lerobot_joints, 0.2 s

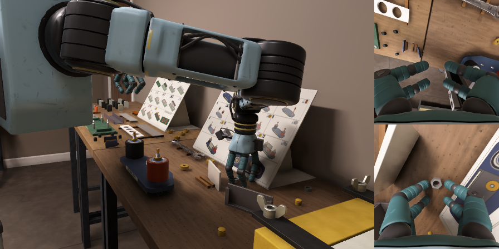R joints 79 41 -97 88 -98 75 -141, 507 -193 15, 0 0 -100, 99 17 0, 27, tips 19 -21 131, 19 22 131, -19 22 131, -19 -22 131. L joints 105 66 -95 116 -81 95 -39, 422 261 206, 0 -1 -100, 2 -100 1, 24, tips 19 20 109, 19 -20 109, -19 -19 109, -19 20 109. Torso joints 735. Base. Camera -129 -654 334, 66 72 -21, 74 -67 3
{"right_j1.pos": 78.8, "right_j2.pos": 41.2, "right_j3.pos": -96.9, "right_j4.pos": 88.4, "right_j5.pos": -98.5, "right_j6.pos": 75.3, "right_j7.pos": -141.1, "right_grip.pos": 24, "right_thumb_x.pos": 18.6, "right_thumb_y.pos": -21.3, "right_thumb_z.pos": 131.1, "right_index_x.pos": 18.6, "right_index_y.pos": 21.8, "right_index_z.pos": 131.2, "right_middle_x.pos": -18.6, "right_middle_y.pos": 21.8, "right_middle_z.pos": 131.1, "right_ring_x.pos": -18.6, "right_ring_y.pos": -21.7, "right_ring_z.pos": 131.0, "left_j1.pos": 105.0, "left_j2.pos": 66.1, "left_j3.pos": -95.1, "left_j4.pos": 115.9, "left_j5.pos": -80.7, "left_j6.pos": 94.7, "left_j7.pos": -39.2, "left_grip.pos": 21, "left_thumb_x.pos": 18.6, "left_thumb_y.pos": 19.9, "left_thumb_z.pos": 109.2, "left_index_x.pos": 18.6, "left_index_y.pos": -20.0, "left_index_z.pos": 109.4, "left_middle_x.pos": -18.6, "left_middle_y.pos": -19.5, "left_middle_z.pos": 109.1, "left_ring_x.pos": -18.6, "left_ring_y.pos": 19.5, "left_ring_z.pos": 109.3, "t1.pos": 734.6, "forward.pos": 0.0, "left.pos": 0.0, "turn_left.pos": 0.0}

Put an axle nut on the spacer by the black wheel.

{"right_j1.pos": 78.6, "right_j2.pos": 41.0, "right_j3.pos": -97.0, "right_j4.pos": 88.2, "right_j5.pos": -98.6, "right_j6.pos": 75.0, "right_j7.pos": -141.1, "right_grip.pos": 24, "right_thumb_x.pos": 18.6, "right_thumb_y.pos": -19.9, "right_thumb_z.pos": 131.0, "right_index_x.pos": 18.6, "right_index_y.pos": 19.3, "right_index_z.pos": 131.2, "right_middle_x.pos": -18.6, "right_middle_y.pos": 19.5, "right_middle_z.pos": 131.2, "right_ring_x.pos": -18.6, "right_ring_y.pos": -19.5, "right_ring_z.pos": 131.0, "left_j1.pos": 104.9, "left_j2.pos": 65.9, "left_j3.pos": -95.1, "left_j4.pos": 115.7, "left_j5.pos": -80.7, "left_j6.pos": 94.7, "left_j7.pos": -39.2, "left_grip.pos": 21, "left_thumb_x.pos": 18.6, "left_thumb_y.pos": 20.1, "left_thumb_z.pos": 109.2, "left_index_x.pos": 18.6, "left_index_y.pos": -20.2, "left_index_z.pos": 109.3, "left_middle_x.pos": -18.6, "left_middle_y.pos": -19.4, "left_middle_z.pos": 109.2, "left_ring_x.pos": -18.6, "left_ring_y.pos": 19.5, "left_ring_z.pos": 109.4, "t1.pos": 734.3, "forward.pos": -0.2, "left.pos": 0.1, "turn_left.pos": 0.0}
